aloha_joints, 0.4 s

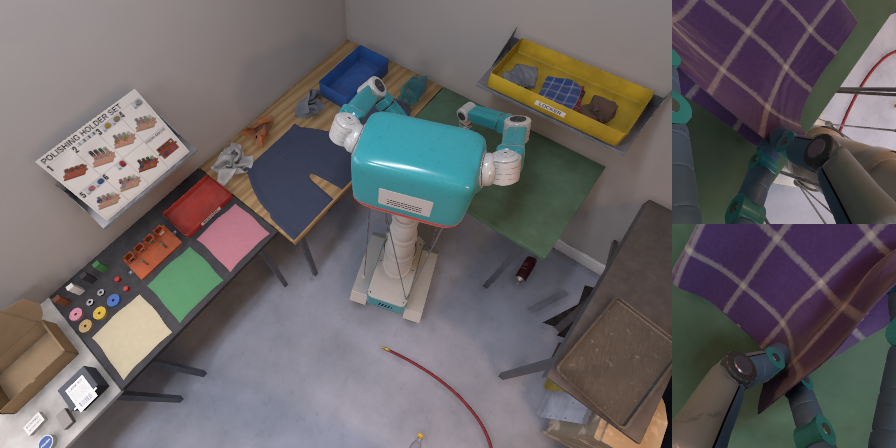R joints 66 23 -88 62 72 -70 -15, 505 -157 842, 3 -14 -99, 30 94 -13, 0, tips 0 -3 124, 75 0 122, 0 5 127, -75 0 122. L joints 76 16 -116 94 -104 17 -13, 272 -52 843, -18 -51 -84, -30 -78 55, 0, tips 0 -3 122, 83 0 119, 0 -9 128, -85 0 117. Torso joints 578. Base. Camera -792 -85 2350, 40 22 -89, 35 -93 -8
[1.328, 0.273, -2.022, 1.641, -1.811, 0.296, -0.226, 0.00, 0.000, -0.003, 0.122, 0.083, 0.000, 0.119, 0.000, -0.009, 0.128, -0.085, 0.000, 0.117, 1.150, 0.399, -1.539, 1.074, 1.262, -1.216, -0.267, 0.00, 0.000, -0.003, 0.124, 0.075, 0.000, 0.122, 0.000, 0.005, 0.127, -0.075, 0.000, 0.122, 0.578, 0.000, 0.000, 0.000]

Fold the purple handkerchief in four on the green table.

[1.364, 0.280, -1.988, 1.683, -1.800, 0.317, -0.209, 0.00, 0.000, -0.015, 0.113, 0.084, 0.000, 0.118, 0.000, 0.021, 0.110, -0.085, 0.000, 0.118, 1.164, 0.532, -1.555, 1.314, 1.161, -1.198, -0.115, 0.00, 0.000, 0.015, 0.112, 0.076, 0.000, 0.121, 0.000, -0.027, 0.107, -0.075, 0.000, 0.122, 0.578, 0.000, 0.000, 0.000]
